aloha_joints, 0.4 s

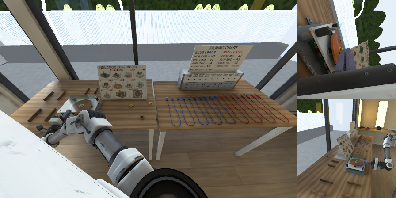R joints -68 90 -129 62 -156 94 34, 402 723 103, 88 48 0, 0 0 100, 3. Torso joints 675. Base. Camera 245 36 632, 66 32 -68, 44 -90 0
[-1.184, 1.572, -2.247, 1.089, -2.728, 1.649, 0.589, 0.03, 0.675, 0.000, 0.000, 0.000]

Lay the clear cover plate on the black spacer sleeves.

[-1.179, 1.567, -2.259, 1.094, -2.747, 1.650, 0.610, 0.00, 0.675, 0.000, 0.000, 0.000]
